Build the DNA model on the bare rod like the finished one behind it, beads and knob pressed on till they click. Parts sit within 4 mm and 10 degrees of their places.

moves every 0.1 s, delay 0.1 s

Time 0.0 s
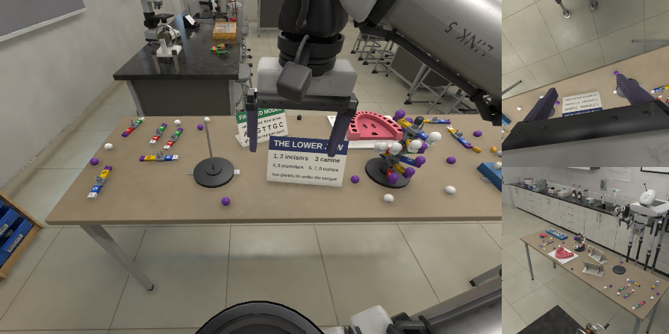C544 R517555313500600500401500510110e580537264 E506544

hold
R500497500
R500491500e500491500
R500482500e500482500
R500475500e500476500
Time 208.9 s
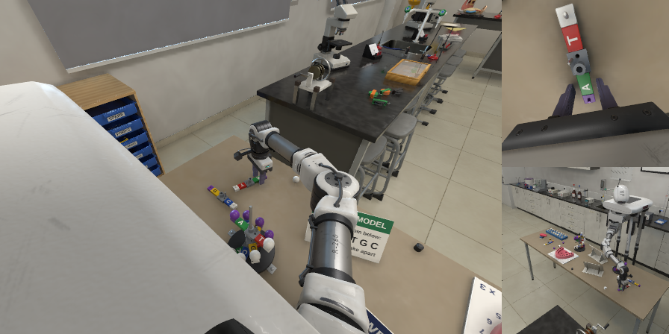C543 R511662404500600500451500587040e544590322 E544543

R500500500500500500460
hold
hold
hold
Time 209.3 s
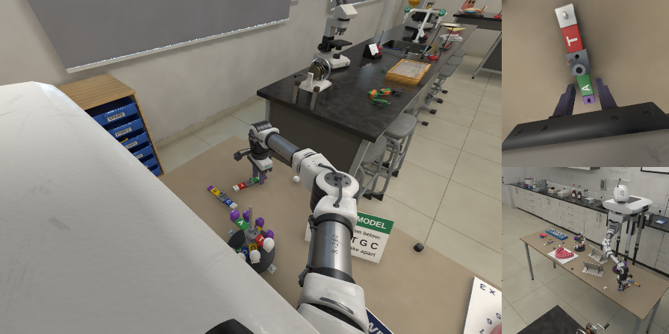C543 R511663404500600500451499587032e544590322 E544543

hold
hold
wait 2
R500495500
R500490500500501500500
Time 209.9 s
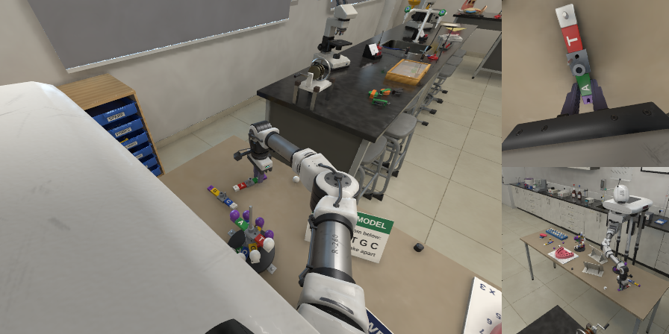C543 R511662404500600500451500587021e544590321 E544543

R500488500500503500500
R500489499500505500500
R500488499500510500500
R500487498499514500500
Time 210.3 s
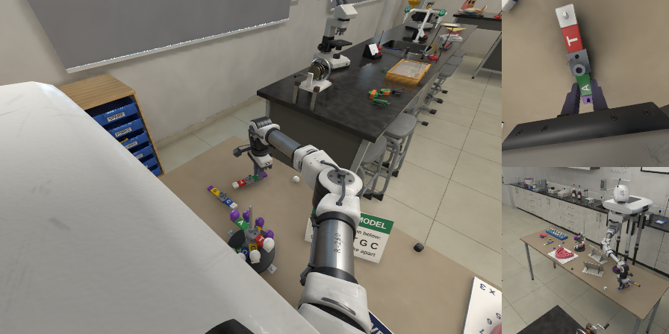C543 R511658404500600501456499590021e545588321 E544543

R499486496499517500500
R498485494500519500500
R498485493500520500500
R499486492500520500500
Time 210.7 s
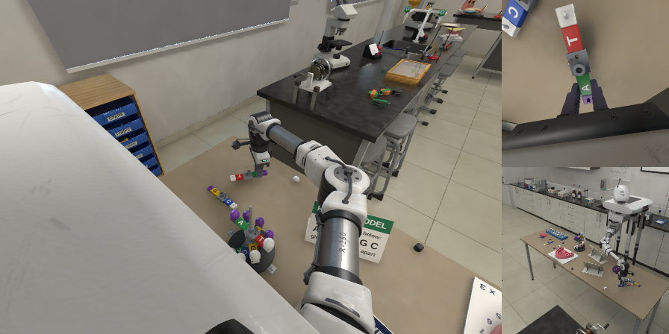C543 R510652402500600501480499598021e547585321 E544543

R498487491499520500500
R498487490499520500500
R497487489499520499500
R497487488500520499500
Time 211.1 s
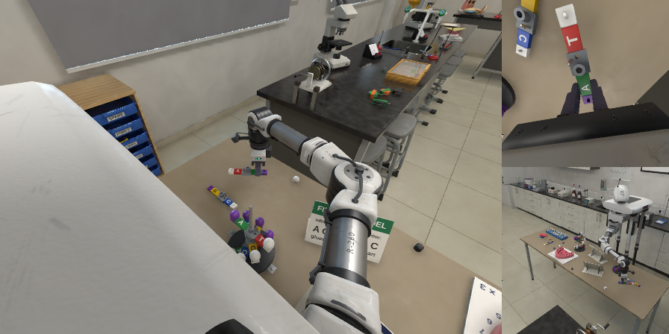C543 R510647398500600500509500600021e551582319 E544543

R497488487500520500500
R498488487500521500500
R497488487499521500500
R496488487499520500500
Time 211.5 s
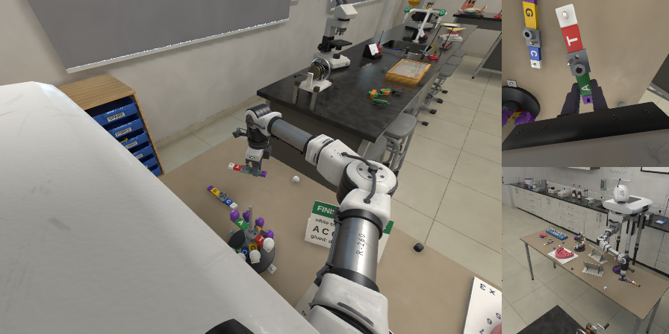C543 R508642393500600500537499593021e555579317 E544543

R496489486500520500500
R497489485500520500500
R497489485500520500500e509499495
R497489486499520500500
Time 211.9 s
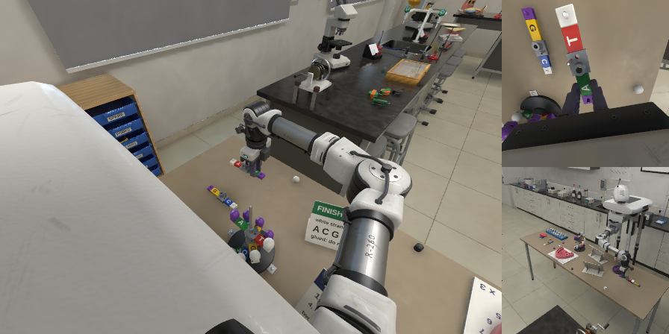C543 R507637387500600500562499578021e559577315 E544543

R496490486499521500500
R497490486500521500500
R496489485500520500500
R497488485500520500500
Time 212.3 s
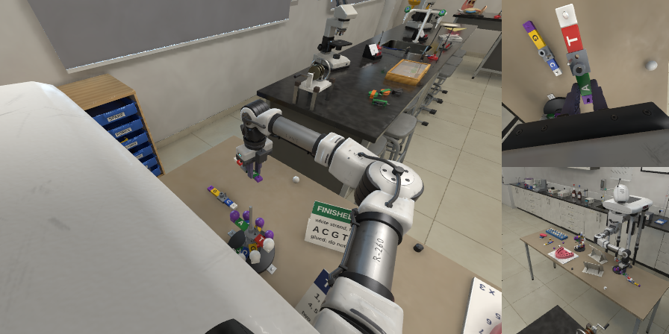C543 R505633381500600500582500557021e562576313 E544543

R497489485499520500500
R496489486499520500500
R496489486499520500500
R497489485500520499500
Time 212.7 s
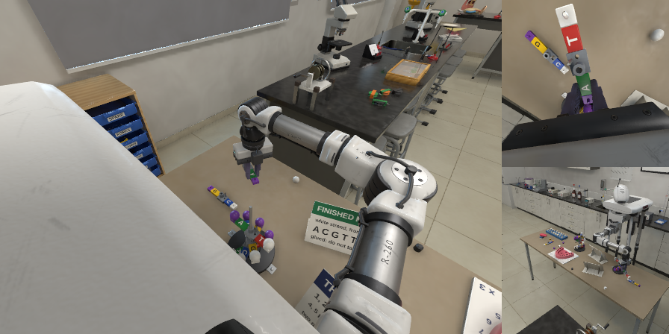C543 R504629375500600500595500531021e565573311 E544543

R497490485500520499500
R497489485500521500500
R497489486500521500500
R497489486499520500500
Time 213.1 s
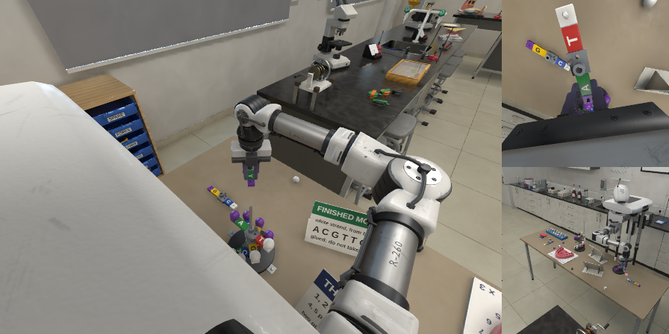C543 R502624369500600500600500502021e567570309 E544543

R496489485499520500500
R496489485500520500500
R497489486500520500500
R497489486500520500500
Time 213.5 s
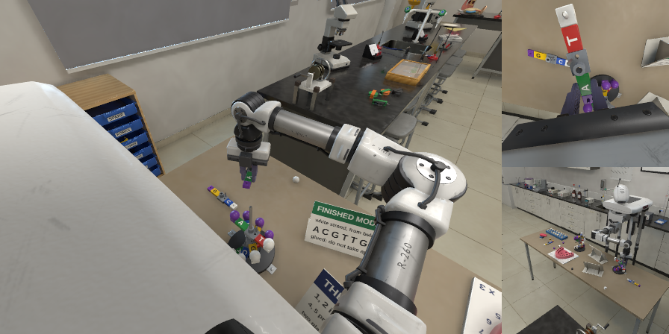C543 R501620363500600500596500473021e569566307 E544543

R496489485499520500500
R496489485499521500500
R496490486500521500500
R497490486500520499500
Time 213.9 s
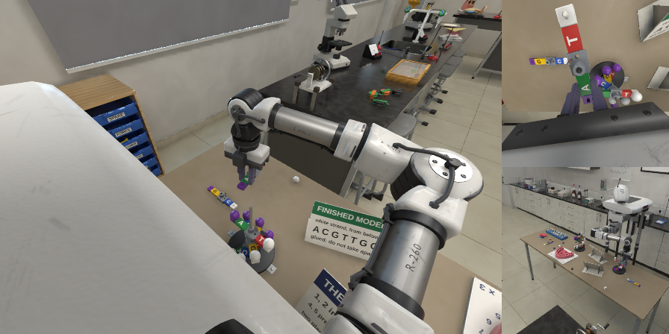C543 R499616357500600499584500446021e571562305 E544543

R497489485500520499500
R496489485499520500500e503493495
R496489486500520500500
R497490486499520500500
